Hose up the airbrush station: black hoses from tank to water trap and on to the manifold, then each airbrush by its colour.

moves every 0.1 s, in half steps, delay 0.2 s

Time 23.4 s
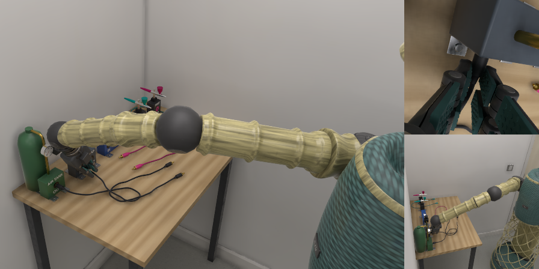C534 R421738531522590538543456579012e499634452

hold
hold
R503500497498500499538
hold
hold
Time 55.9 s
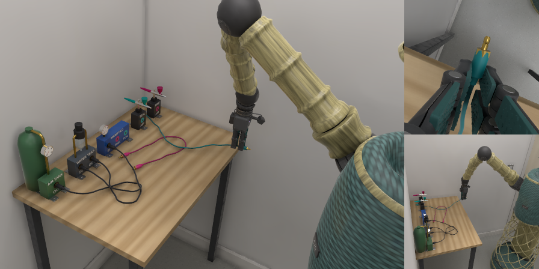C534 R560732579500600500465500406012e532579511

R523410501500464500500e531448457
R523402503500458500500e537442453
R523400503499454497500e543442455
R521400507499450497500e547442455
R516400509500448500500e550446458
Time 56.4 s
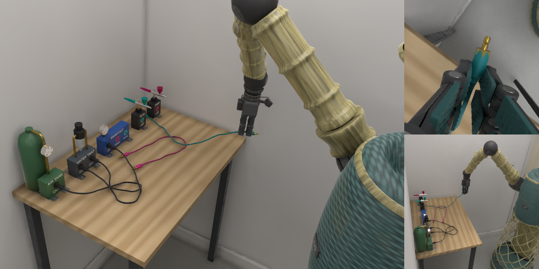C534 R565712580499600500493500400012e541566502

R513402510500446500500
R511402511501442498500
R511400511501440498500
R509398510498438499500
R508400512498438499500
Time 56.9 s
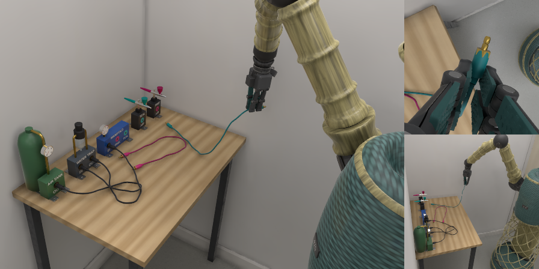C534 R569685582500600501542501409012e556551491

R506404511500438500500e568460472
R500416506500436500500e539476469
R491430501500436500500e509490467
R480452492500436500500e497498471
R469472487500436500500e490502472
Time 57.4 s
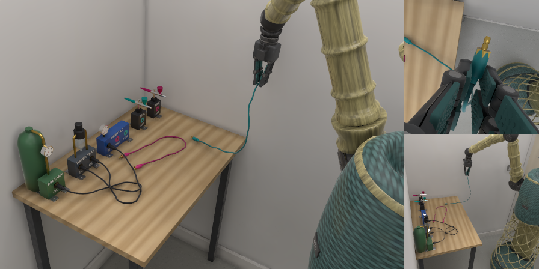C534 R571659585500600500586500448012e573540482

R461496479500436500500e495502481
R451516473500436500500e488504482
R439538464500436500500e489504489
R429558457500436500500e501500503
R424572458500440500500e504500517
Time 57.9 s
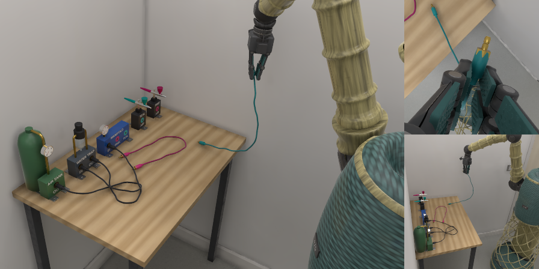C534 R562654581500600500600500506012e571540475

R421578461499444502500e498504530
R417580465499450502500
R413582470499456502500
R412582478499460502500
R412582487499464502500
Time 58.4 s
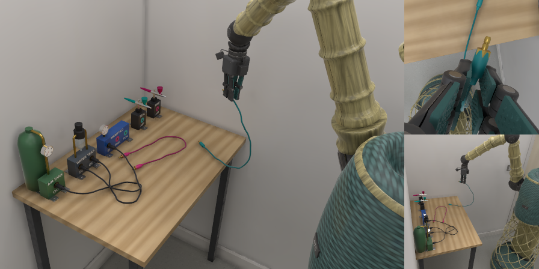C534 R542673571501600500582499557012e569542480

R411582495501472503500
R409580501501478503500e443548550
R408580507501482503500e437556552
R408578514499484502500e445558559
R408578518499486502500e447562560
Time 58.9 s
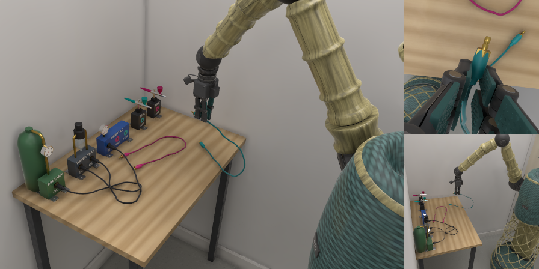C534 R518695567501600500560499580012e556551493

R409578521501488503500e443568550
R407572526501490503500e439572542
R404564534501494503500e441578538
R403552546501498503500e445580538
R406546554503500503500e450582538
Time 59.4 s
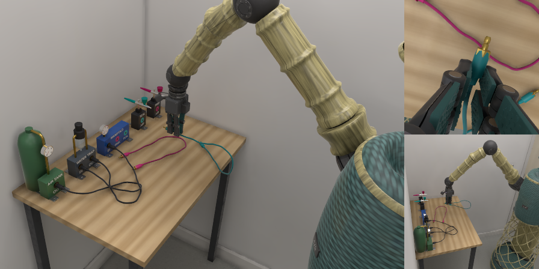C534 R493716572501600500549500587012e539570506

R415548553e457580536
R427554545e459582535
R444552535e468572530
R456544527e476558522
R468526519e485542515
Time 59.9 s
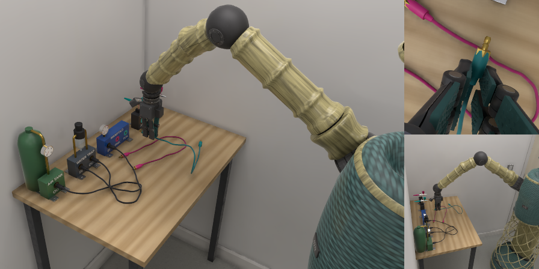C534 R469731584500600500547500588012e525592515

R477510514e492526510
R488500508e496512505
R497498503e497504501
hold
hold
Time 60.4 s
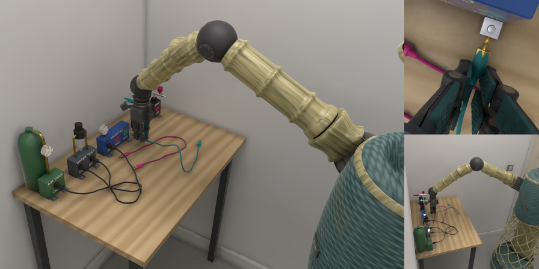C534 R461738589500600500547500588012e521602519

R492496499
R484496498
R482498501
R487500505
R489502506499500502500
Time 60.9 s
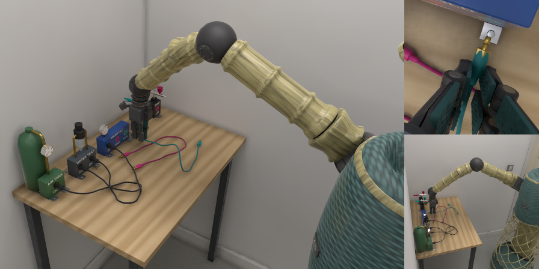C534 R459737589499600501548500588012e520603518

R490506502
R490504502
R490500502
R490496502502500501500
R490496504
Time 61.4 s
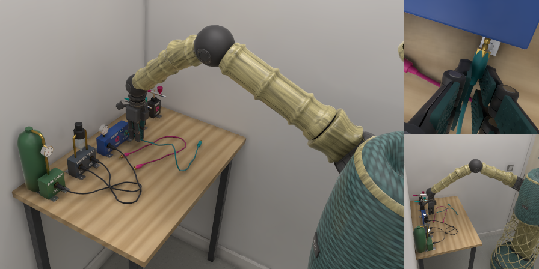C534 R455738590499600500548500588012e519606519

R491498505501500503500
hold
hold
hold
R490496504504500500500
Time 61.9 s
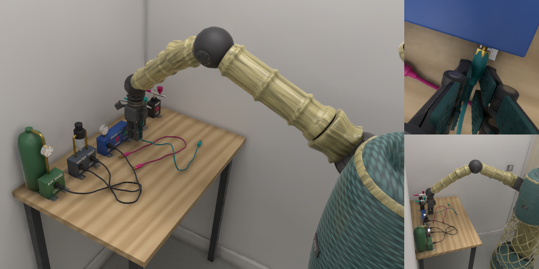C534 R454738590499600500547500588012e519607520

R484496506510500498500
R480496507519500495500
R478498506526500494500
R478498506530500491500
R477498508530498491500
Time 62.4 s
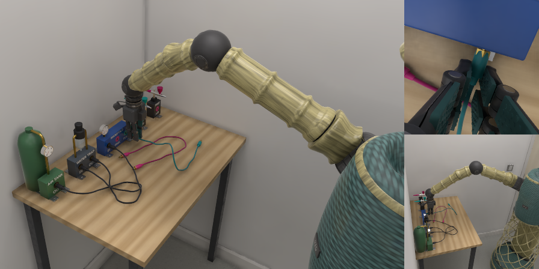C534 R454738591503600506547493588012e516609515

R477498508526498494500
R480498507523498497500
R480496507514498497500
R482494506506500496500
R490496502503500499500
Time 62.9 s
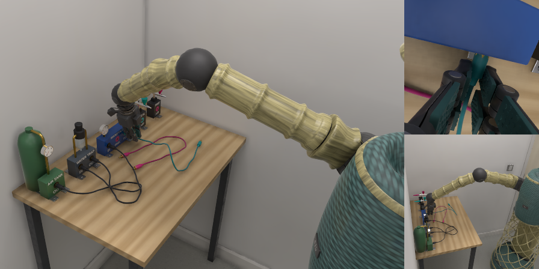C534 R453739591513595528545469584012e507616497

R501498498e497496486
Re499494487
hold
R500496496
hold
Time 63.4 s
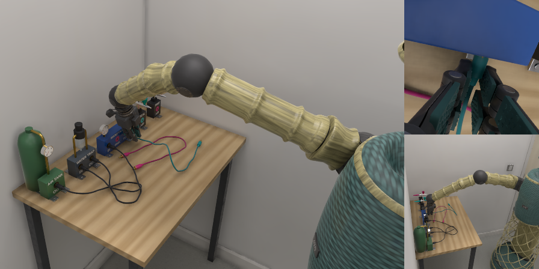C534 R453738591515594531545466582012e505618494

R500496496500498500538
hold
hold
hold
R500500500
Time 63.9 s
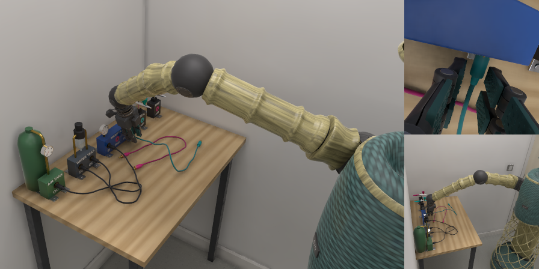C534 R453738590515594531544466583036e505618493

hold
hold
hold
R508500497500502500470
R516500494498502499500
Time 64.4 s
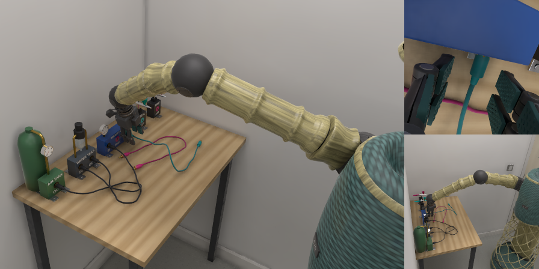C534 R453738590515594531544466583050e506618494

R516500492
R514498493
hold
R503500499501500498500
hold
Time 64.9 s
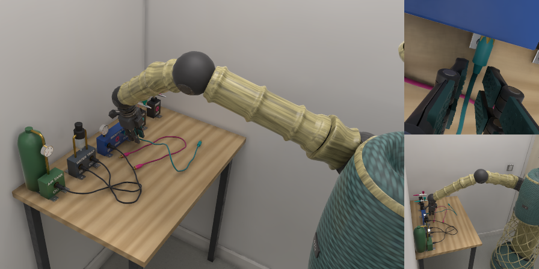C534 R456738589516594530545466583020e506616493

hold
R501498498500500500480
hold
hold
hold
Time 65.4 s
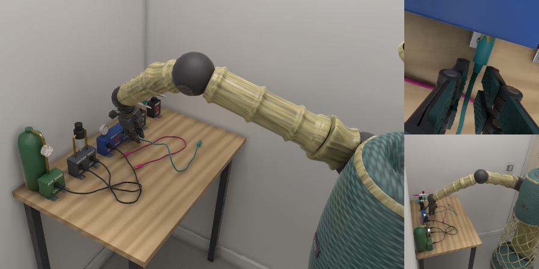C534 R456738589516594530545466583011e506616493

R500498500
R494498504501500503500
R489498506500498504500
R483498510492498510500
R481498514480500516500
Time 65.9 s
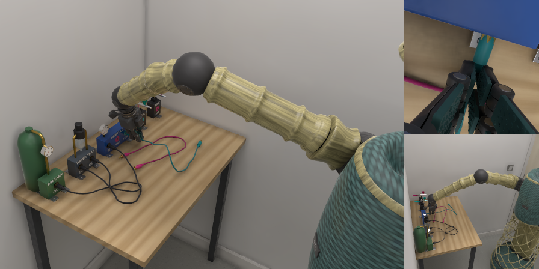C534 R456738589516594530545466583006e506616493

R480498516476500522500
R480498516477498525500
R478496517476500520500
R476494516476502516500
R476496516486502514500
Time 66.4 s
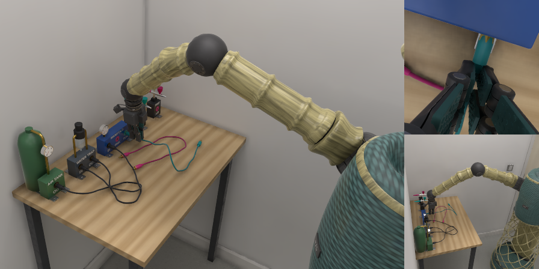C534 R456738590504599510547489588007e514609509

R477498514
R484498508504500506500
R491498505503500503500
R494498504
hold
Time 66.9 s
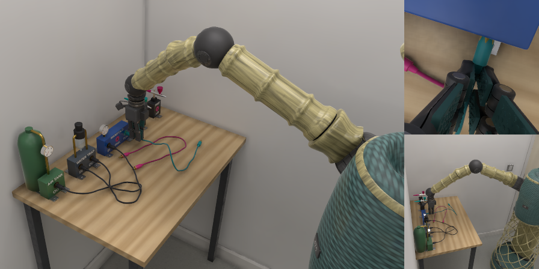C534 R456738590501600499547500588007e519608520

hold
R492498503502500501540
R492498503502500501540
R494498504501500503540
R496498500501500503530
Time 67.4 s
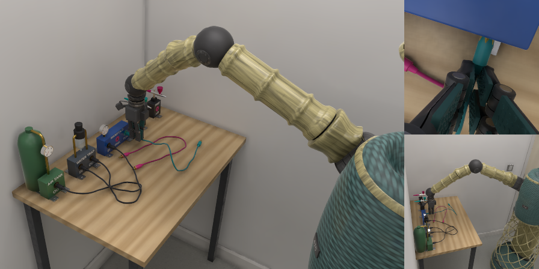C534 R456738590501600500547500588012e519607520

hold
hold
hold
hold
R520488489
R540474477
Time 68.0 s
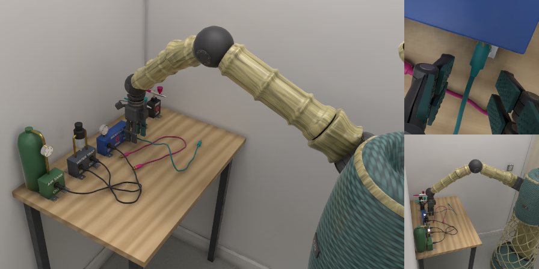C534 R455738590500600500547500588050e519607520

R559454468500504500500
R575442466500510500500e531420467
R590442481500528500500
R601446497498548499500
R606454510499562497500
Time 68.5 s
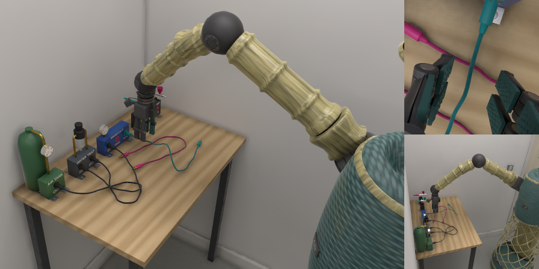C534 R467730585499600500550500587050e525593515

R609464513499568497500
R609482513499568497500e517470481
R607498514498568499500e508484490
R606520516498568499500
R602534514499564497500
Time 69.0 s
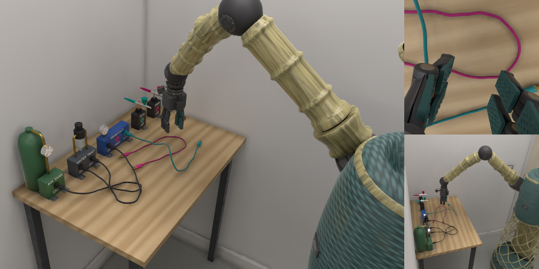C534 R495719587499600500588500548050e533578509

R589538511499554497500
R570530508501544498500
R550520505501530498500
R532512502500518500500
R515506500500510500500
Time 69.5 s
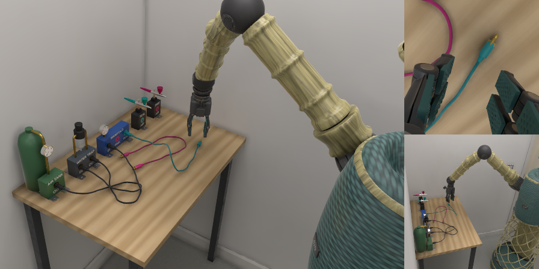C534 R520727590500600500600500496050e534578513

R504502500
hold
hold
R491524501500510500480
R482552501500522500500e466548508
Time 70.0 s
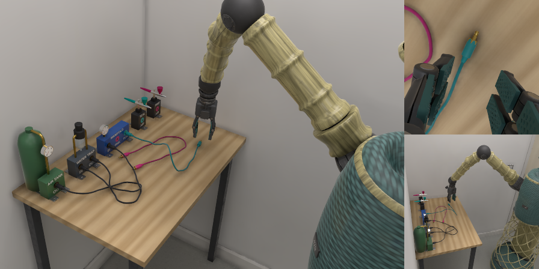C534 R524729591500600500599500486050e535579515

R480570502500522500500e462558513
R482570501500516500500e472554521
R492554499500510500500
R501534498
R501514498
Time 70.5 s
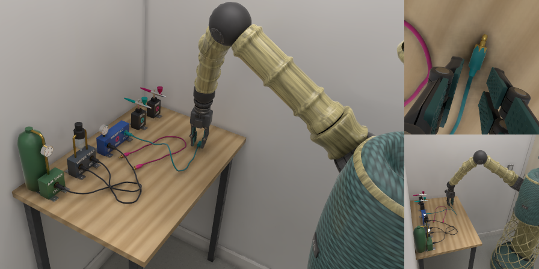C534 R520742591500600500596500472030e528590518

R501506498
hold
hold
R501506498500498500490
R501506498500498500490
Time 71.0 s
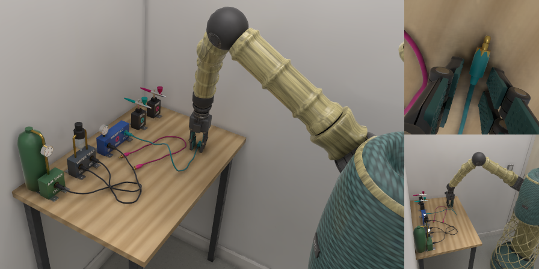C534 R520746591500600500596500470030e527593519

R501506498500500500490
R501506498500500500490
R501506498500500500490
R500506500500500500487
hold
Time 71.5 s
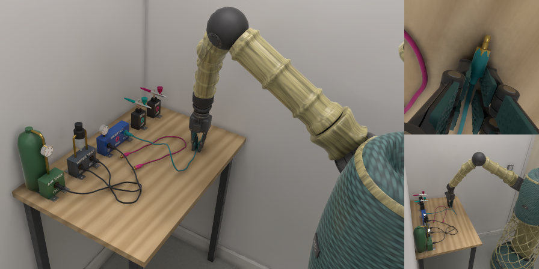C534 R520746591500600500596500471013e527593519

hold
R500490500
R500466500
R493434501499490497500
R481410505498474490500
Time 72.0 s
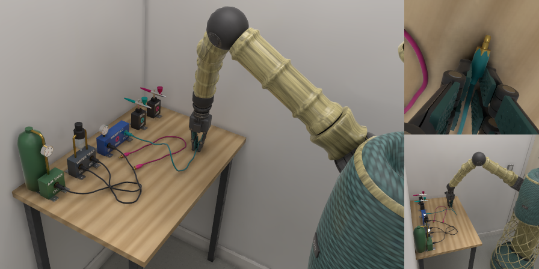C534 R520745592500600500596500471012e527592519

R468414510497460481500
R456440517499450476500e460522445
R450464521500444474500
R450474522503442473500
R452480521506444474500
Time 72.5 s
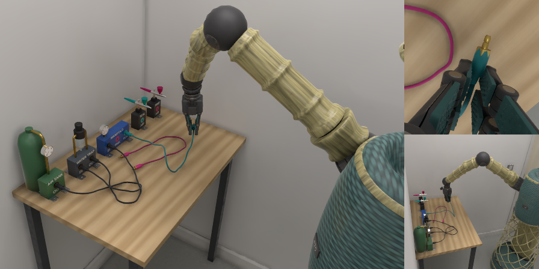C534 R512726594514599501599486503012e524588507

R452488521508442475500
R450500521512442477500
R451510523514442478500
R451516523517444479500
R451522523518444482500e464554451
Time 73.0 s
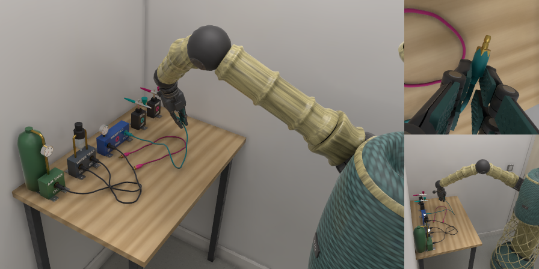C534 R499723600532593520578463550012e514599498

R447530523520446484500
R443538528518454488500
R441540532514468493500
R446540532507484499500
R454532527
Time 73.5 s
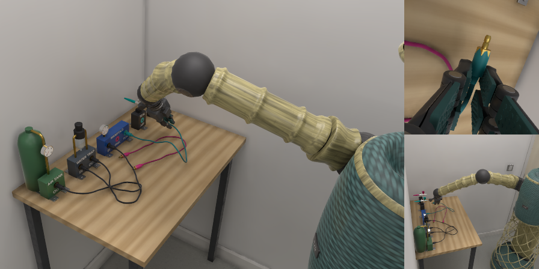C534 R484731607530582548541443571012e506614488

R468518519
R480504511
hold
R500498500
hold
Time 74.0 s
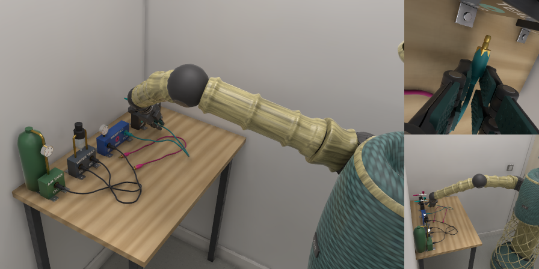C534 R475737613528582551538442572012e503625493

hold
hold
R491500501501502498500
R480500500
R479502504
R482500508
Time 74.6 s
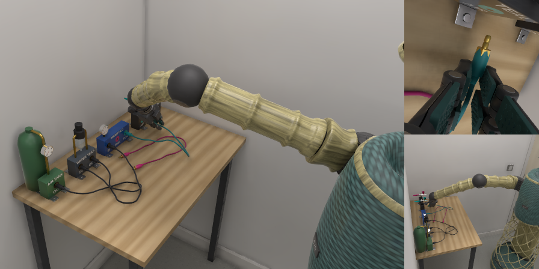C534 R474737613528581551539442572012e503626493

R487502510
R488504508
R491504505
R490500504
R491498505
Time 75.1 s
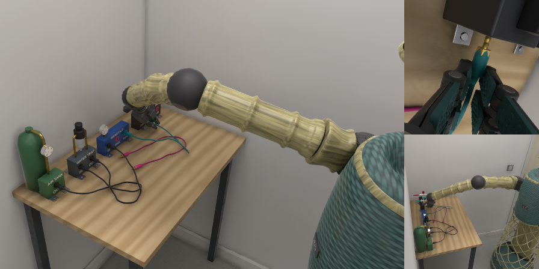C534 R469738615529581551539442571012e503630496

R489498506
R489498506501498503500
hold
hold
hold
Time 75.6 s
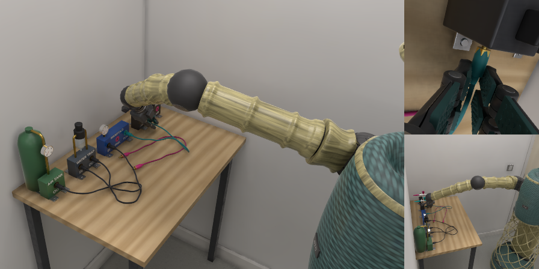C534 R468738616529581550538442572012e503631497

R489498506504500500500
R484498508510500498500
R481500509519498495500
R479500509525498491500
R477500508529498488500
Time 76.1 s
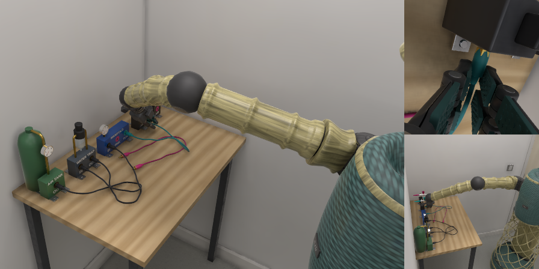C534 R468738616530580552537440571012e502633496

R477500508530496491500
R477500508527494492500
R480498507522492494500
R480496507515496495500
R481496505508500497500
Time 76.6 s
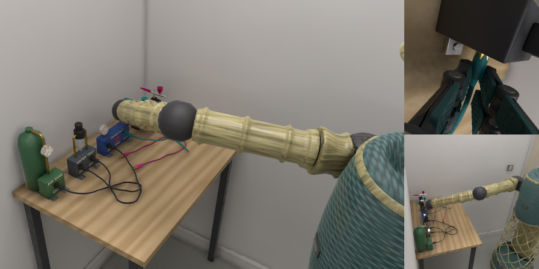C534 R467739616539562568530422555012e498650484

R488496502
R496498498
R499498497
hold
hold
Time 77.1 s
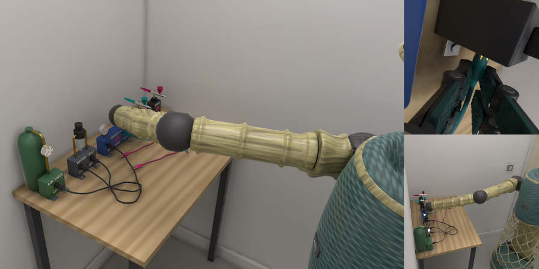C534 R466739616542557571527418550012e497655481

R497496497500498500510
R497496497500498500508
hold
hold
R506500496501500503500
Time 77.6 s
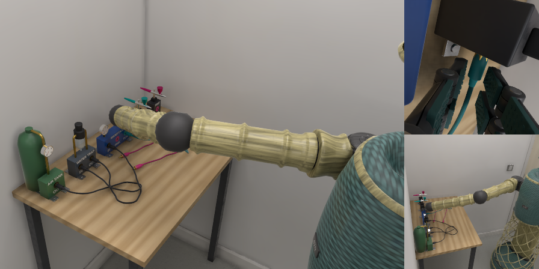C534 R466739616541556572526417550021e497655481

R517502490501498503500
R522500488
R519498491
R511500494
R505502498500500500500
